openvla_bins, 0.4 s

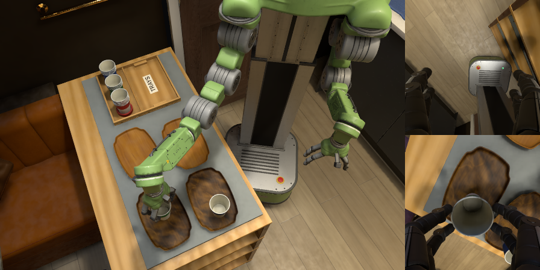R -147 246 1149, 2 53 85, 52 -73 44, 63, tips 19 -39 147, 18 40 147, -18 38 147, -18 -39 147. L 477 101 1275, 2 52 85, -99 -12 10, 126, tips 18 74 147, 18 -74 147, -18 -74 147, -18 74 147. Base. Camera 2048, -2 -52 -85

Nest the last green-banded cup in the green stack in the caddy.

90 64 152 128 128 128 122 128 128 128 128 128 128 128 128 128 128 128 128 128 128 128 128 128 128 255 128 128 128 128 128 128 128 128 128 128 128 128 128 128 128
